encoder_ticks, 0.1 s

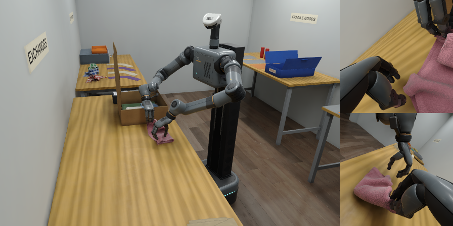R joints 34 40 -49 103 71 -50 -27, 535 0 95, 4 17 -98, 25 95 18, 0, tips 16 33 123, 24 49 124, 6 48 125, -13 48 121. L joints 48 67 -83 113 22 -44 75, 550 166 65, 0 0 -100, -97 24 0, 40, tips 17 -19 124, 26 -75 125, 6 -76 125, -15 -75 121. Torso joints 717. Base. Camera 1207 1431 860, -45 -79 -41, -87 49 1
2440,2500,1495,3221,2861,1479,1744,0,16,33,123,24,49,124,6,48,125,-13,48,121,2597,2807,1103,3333,2301,1549,2898,40,17,-19,124,26,-75,125,6,-76,125,-15,-75,121,717,0,0,2048

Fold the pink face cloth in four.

2440,2499,1495,3220,2862,1479,1743,0,21,66,108,22,28,113,6,38,119,-13,47,121,2595,2805,1105,3333,2299,1541,2905,38,17,-21,124,26,-73,125,6,-74,125,-15,-73,121,717,0,0,2048
